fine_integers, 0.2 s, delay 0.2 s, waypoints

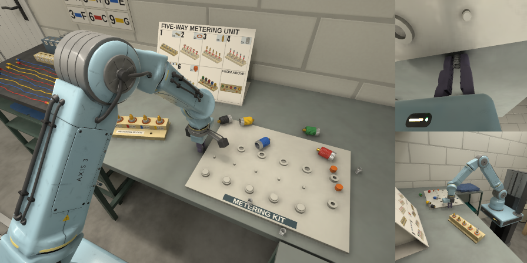R 570 -83 16, 1 0 -100, -100 0 -1, 13. Base. Camera 118 -313 599, 63 33 -70, 42 -91 -5
56958,-8269,1579,-22172,22232,-116,1272,0,0,0

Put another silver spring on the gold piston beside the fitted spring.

56963,-8259,2581,-22204,22229,-207,1026,-2,42,0
